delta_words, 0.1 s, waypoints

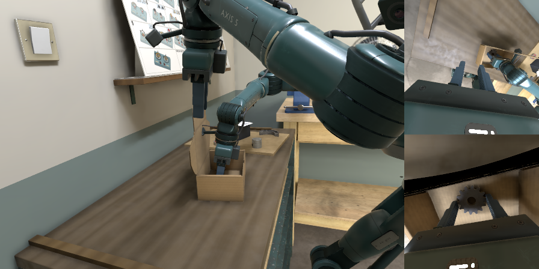R 31 345 747, -19 98 4, 17 -1 98, 64. L -10 82 519, -9 96 27, 18 -25 95, 31. Base. Camera 1165, -2 26 97, 100 7 0

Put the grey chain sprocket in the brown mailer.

R down 4 tipaway 0 open 10 L down 1 B500500500
